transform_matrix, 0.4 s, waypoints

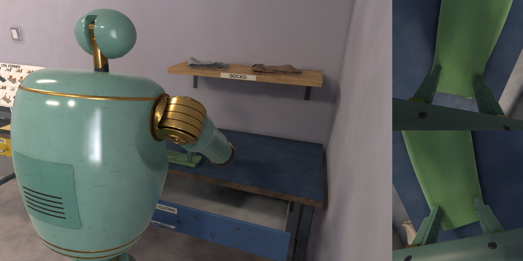R 545 -77 809, 0 6 -100, 100 1 0, 52. L 541 101 809, 0 -5 -100, -100 -1 0, 52. Base. Camera -543 -535 1390, 86 35 -36, 38 -92 2
right matrix: -0.005 1.000 -0.001 0.545 0.998 0.005 0.056 -0.077 0.056 -0.001 -0.998 0.809; gripper: 0.052
left matrix: 0.008 -1.000 -0.003 0.541 -0.999 -0.007 -0.049 0.101 0.049 0.003 -0.999 0.809; gripper: 0.052
base: 0.000 0.000 0.000

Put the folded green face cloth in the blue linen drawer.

right matrix: -0.006 1.000 0.000 0.546 0.998 0.006 0.056 -0.077 0.056 0.000 -0.998 0.807
left matrix: 0.008 -1.000 -0.002 0.540 -0.999 -0.008 -0.049 0.101 0.049 0.002 -0.999 0.808
